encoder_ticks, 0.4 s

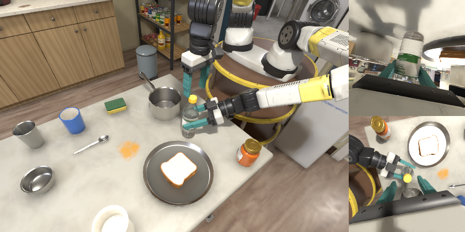R joints -33 41 -10 77 -2 66 113, 627 101 255, 0 0 -100, 100 7 0, 68. L joints 57 67 50 128 -24 -29 -59, 641 92 93, 73 -53 -42, 58 81 -1, 63. Camera 1010 470 659, -43 -54 -72, -80 60 3
1670,2520,1939,2924,2022,2800,3329,68,2701,2809,2618,3506,1776,1714,1378,63

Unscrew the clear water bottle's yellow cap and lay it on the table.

1673,2527,1939,2935,2023,2782,3327,68,2701,2808,2617,3506,1777,1713,1377,57
